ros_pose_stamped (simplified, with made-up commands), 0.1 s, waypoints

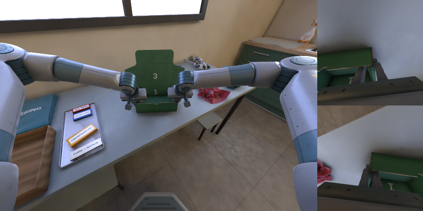R 661 -110 39, 48 2 -88, -6 100 -1, 9. L 642 130 40, 48 1 -88, -7 100 -3, 29. Base. Head 0 43. Camera 136 0 499, 73 0 -68, 0 -100 0
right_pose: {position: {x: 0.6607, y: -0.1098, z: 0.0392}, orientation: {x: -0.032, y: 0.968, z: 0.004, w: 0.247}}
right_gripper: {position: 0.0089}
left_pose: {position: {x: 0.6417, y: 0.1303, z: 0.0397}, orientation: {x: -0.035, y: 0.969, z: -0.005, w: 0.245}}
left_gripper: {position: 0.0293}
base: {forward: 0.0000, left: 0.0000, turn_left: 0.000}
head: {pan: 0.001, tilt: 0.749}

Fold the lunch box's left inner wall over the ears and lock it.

right_pose: {position: {x: 0.6611, y: -0.1096, z: 0.0298}, orientation: {x: -0.033, y: 0.969, z: 0.007, w: 0.243}}
right_gripper: {position: 0.0000}
left_pose: {position: {x: 0.6418, y: 0.1380, z: 0.0350}, orientation: {x: -0.034, y: 0.970, z: 0.008, w: 0.241}}
left_gripper: {position: 0.0194}
